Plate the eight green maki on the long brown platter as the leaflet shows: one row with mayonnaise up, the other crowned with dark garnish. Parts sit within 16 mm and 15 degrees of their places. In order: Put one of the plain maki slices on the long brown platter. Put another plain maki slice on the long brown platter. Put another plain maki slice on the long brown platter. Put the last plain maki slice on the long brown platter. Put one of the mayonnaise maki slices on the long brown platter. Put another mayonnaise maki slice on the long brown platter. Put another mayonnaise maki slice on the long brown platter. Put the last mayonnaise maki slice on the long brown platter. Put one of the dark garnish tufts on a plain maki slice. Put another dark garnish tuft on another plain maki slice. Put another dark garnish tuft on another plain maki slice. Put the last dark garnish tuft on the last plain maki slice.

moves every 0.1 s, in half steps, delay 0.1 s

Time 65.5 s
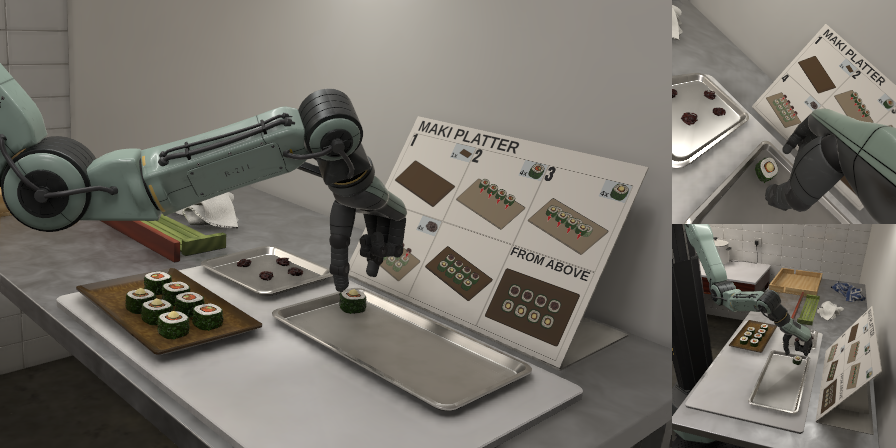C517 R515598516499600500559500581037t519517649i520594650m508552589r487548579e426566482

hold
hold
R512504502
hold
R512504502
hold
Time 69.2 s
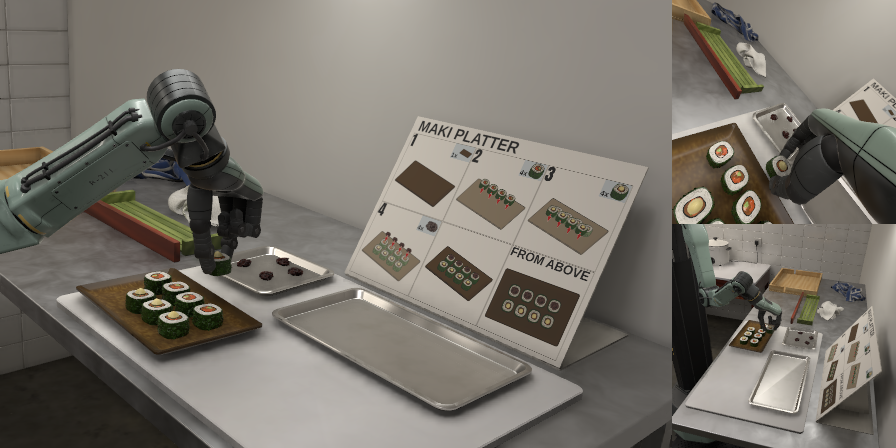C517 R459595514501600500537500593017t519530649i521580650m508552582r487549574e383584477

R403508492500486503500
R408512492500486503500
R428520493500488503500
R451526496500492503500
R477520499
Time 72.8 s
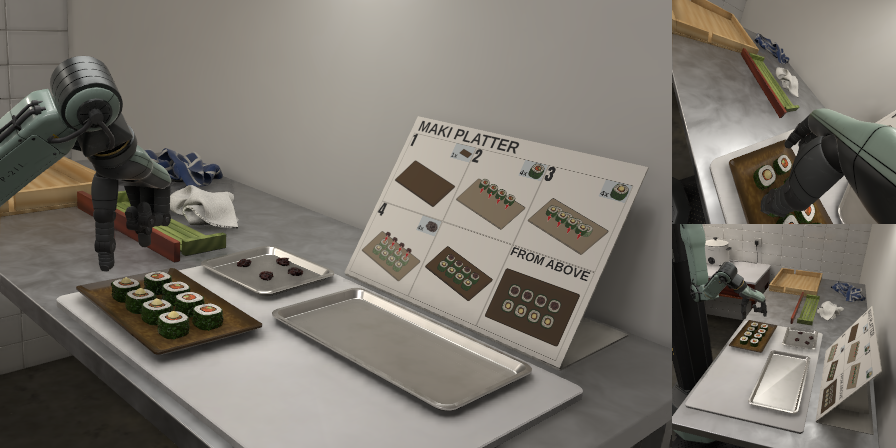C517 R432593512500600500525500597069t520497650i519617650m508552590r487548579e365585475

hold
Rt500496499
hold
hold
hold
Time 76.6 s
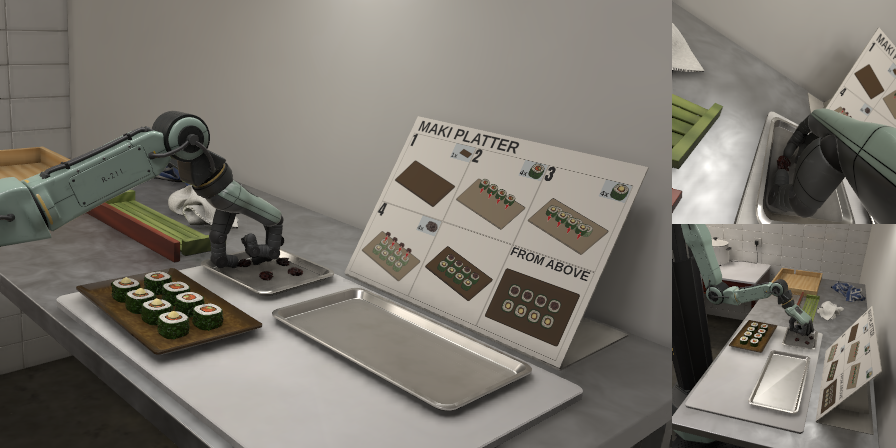C517 R471614556500600500588500548011t522534629i524575630m508552590r487548579e387582490

Ri501496501
Rt500500499i500499499m500500499
Rt500502498i500498498m500500496r500500497
Rr500500496
R503506503t500504499i500497500m500500496
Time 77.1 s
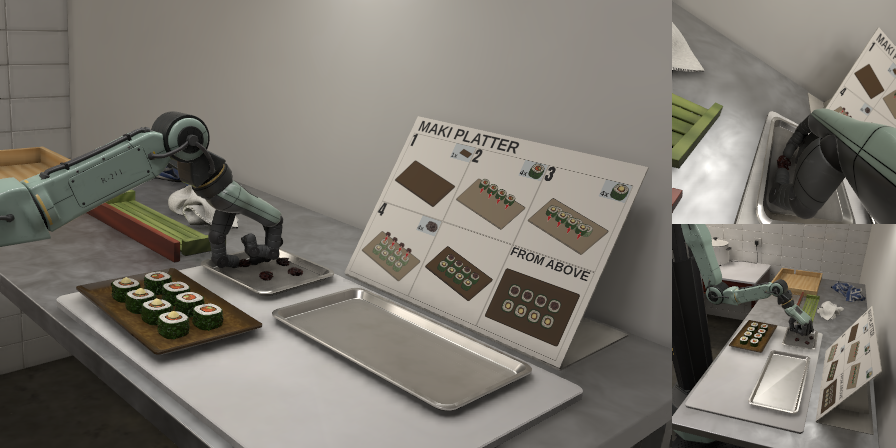C517 R471615556500600500588500548009t522535628i524574629m508552587r487549577e386582490

R503498503m500500496r500500497
R504488501m500500496r500500497
R506468502m500500496r500500497
R501450498500502500500i501496498m500500496r500501497
R485448477499514502500
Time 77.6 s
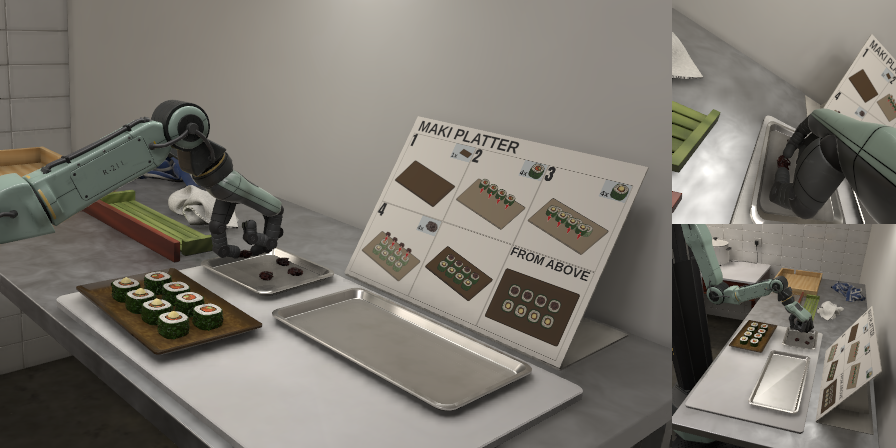C517 R470607556500600501588500548008t522536629i524574631m508552580r487549572e388582491

R466454454499526502500
R453472435500532500500m500501499r499501498
R447490425498536499500
R447500423497536500500
R446504424497536503500
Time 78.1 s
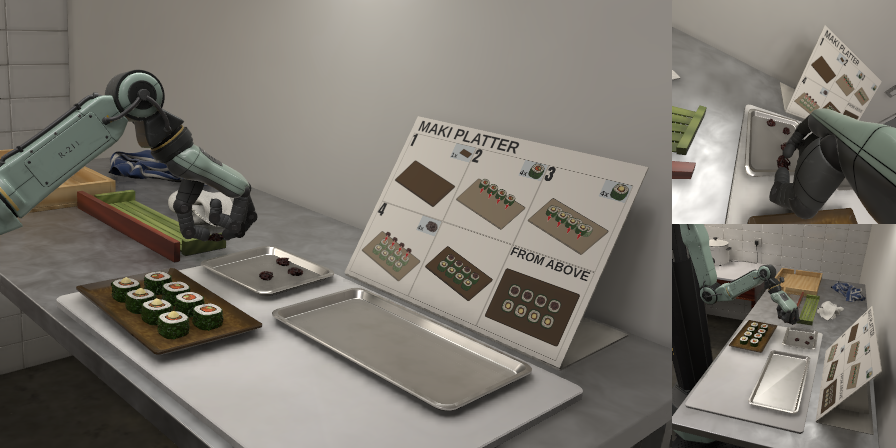C517 R457599538501600501598499520009t522536629i524574631m508553578r486550569e375585482

R446508424497536503500
R447512425499534502500
R457518439497528500500
R472524456497522500500
R487520479499512502500
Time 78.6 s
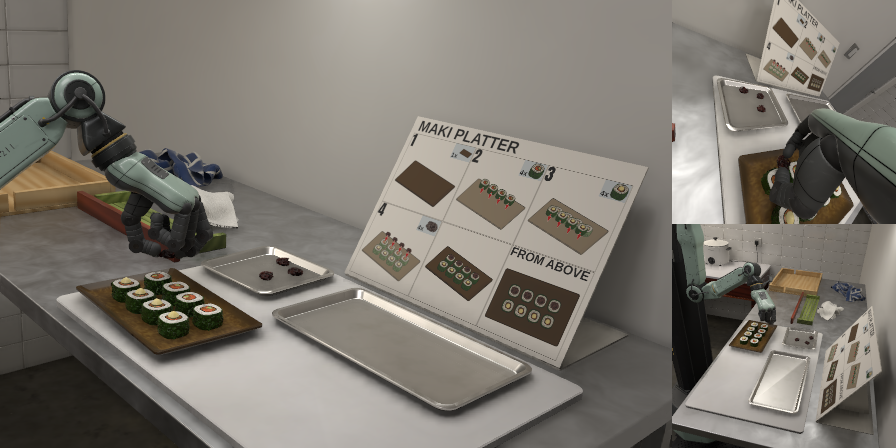C517 R443602520501600500600499491009t522536629i524574631m508553578r486550569e361585470

hold
hold
R500518503t500502499i500497499
R497530503499500502500t500501500i500499500
R499528502t500499500i500501500
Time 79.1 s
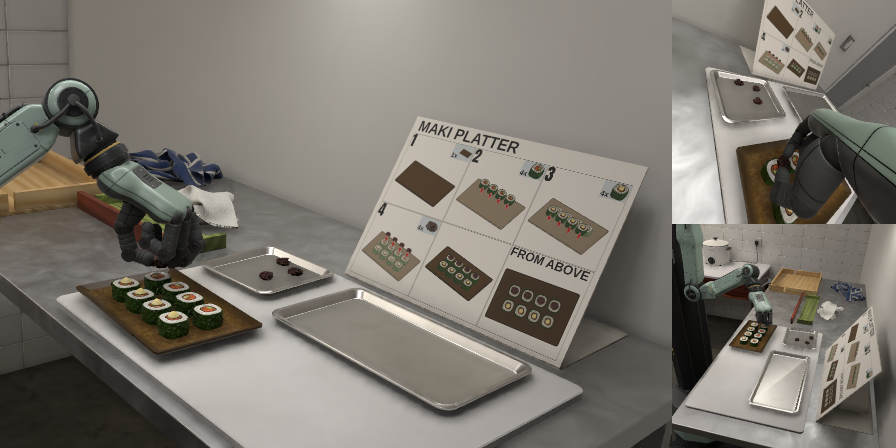C517 R442605520500600500599500489009t522536629i524574631m508553578r486550569e360585469

R502518501
Rt500499500i500501500
Rt500499500i500501500
Rt500497500i499505500m500499503r500499503
Rt500494500i499508500m500499507r500499506
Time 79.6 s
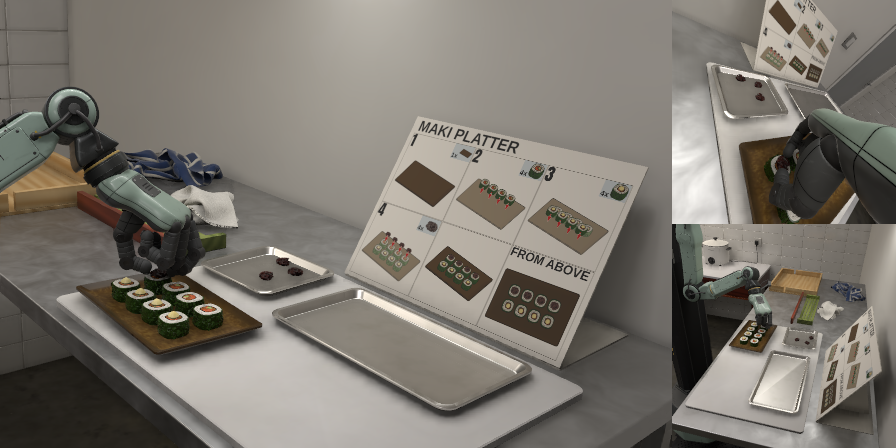C517 R442607520500600500599500489012t522533629i524577631m508553579r486550570e359585468

R502504501t500492500i499509500m500500507r500499507
R503498503t500495500m500500507r500499506
R509486508t500499500r500499504
R520476514m500500503
R542476527r500500502
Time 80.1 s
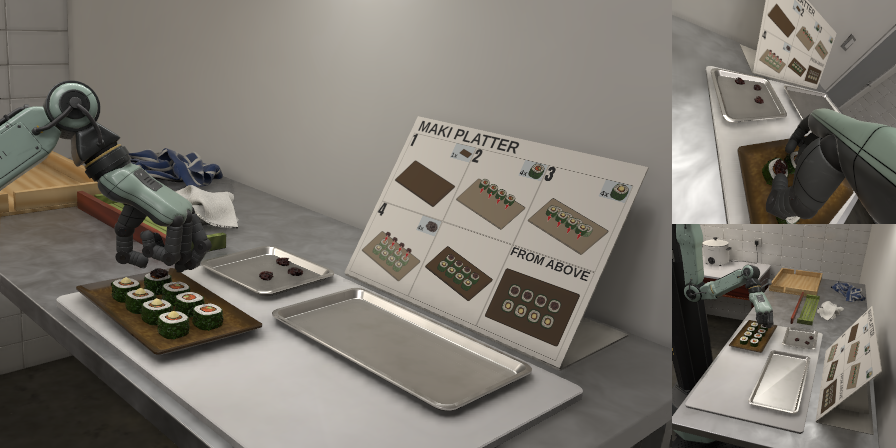C517 R444603521500600500599500489023t522527629i523586631m508552589r486548579e362585471

R565482541
R579490549
R582500552
R582506552
R582512552
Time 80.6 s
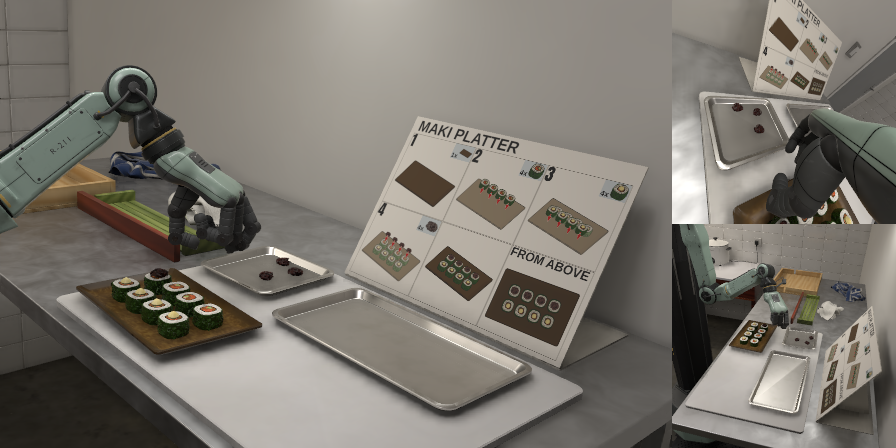C517 R464599533499600500599501489023t522527629i523586631m508552589r486548580e381584486

R580524551
R571538546
R545548530500500497500
R521548512
R507532504
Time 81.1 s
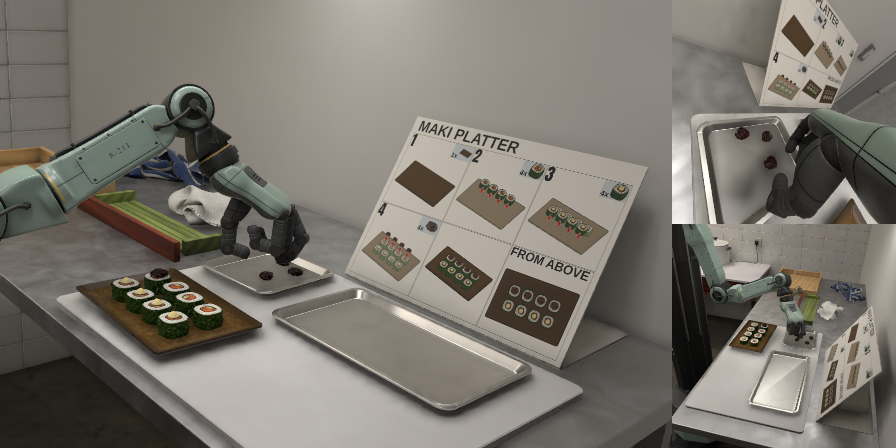C517 R478608541499600499599501489023t522527629i523586631m508552589r486548580e390581493

hold
R503508503
hold
hold
hold
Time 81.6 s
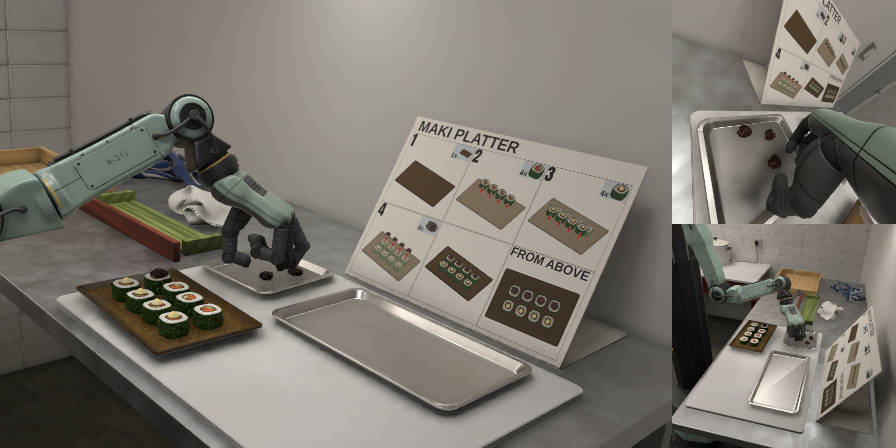C517 R478609541500600500599500489023t522527629i523586631m508552589r486548580e390581493

R511518509t500503500i500496500
R516532516t500505500i500494500
R513532513
R508522506i501494500
R505514504i501494500
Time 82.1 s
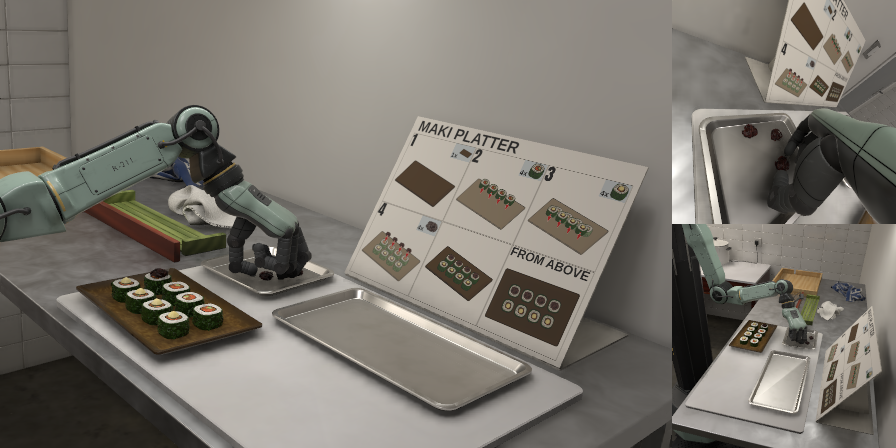C517 R480614543500600499599500489015t522532629i523579631m508552589r486548580e390581493

Rt500502500i501495500
R503510503t500503500i500495500
Rt500504499i500495500
Rt500500499i500498501
Rt500501499i500499500r500500499
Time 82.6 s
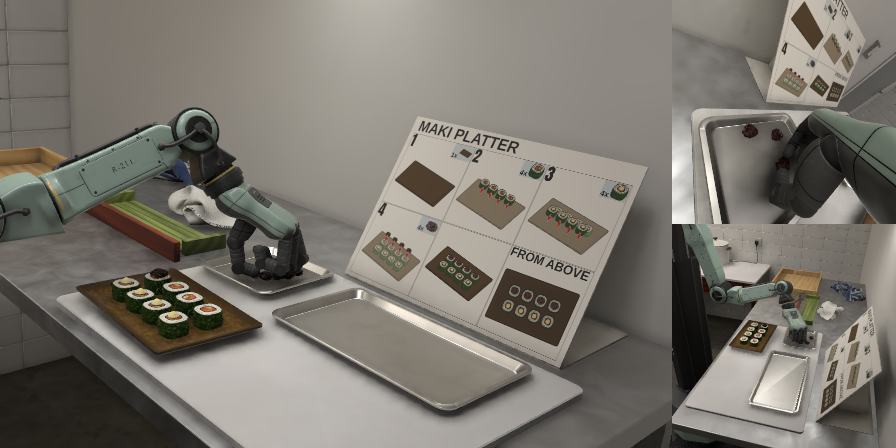C517 R480614543500600500599500489009t522534629i524573630m508552589r486548580e390581493

Rt500503499i500498499m500500496r501500496
hold
Rt500504499i500497499m500500496r500500496
Rm500500496r500500497
R503504503m500500496r500500497
